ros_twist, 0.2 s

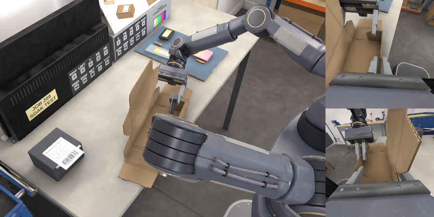R 581 -28 62, -23 91 -33, 97 24 -1, 93. L 486 40 45, 17 -69 -71, -97 -24 -1, 14. Base. Camera 167 661 875, 35 -58 -74, -84 -55 3

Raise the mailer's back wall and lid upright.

right_twist: {linear: {x: 0.000, y: 0.000, z: 0.000}, angular: {x: 0.00, y: 0.00, z: 0.00}}
right_gripper: {position: 0.093}
left_twist: {linear: {x: -0.007, y: 0.028, z: 0.021}, angular: {x: 0.00, y: 0.00, z: 0.00}}
left_gripper: {position: 0.014}
cmd_vel: {linear: {x: 0.000, y: 0.000}, angular: {z: 0.00}}
